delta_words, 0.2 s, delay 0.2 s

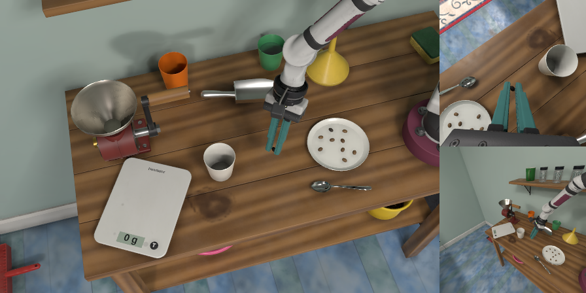R 81 946 542, -17 93 -33, -88 1 47, 9. Camera 1040, -4 87 50, 100 4 0

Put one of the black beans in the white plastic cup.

R left 95 up 15 near 11 tipaway 4 cw 10 tipright 2 close 2
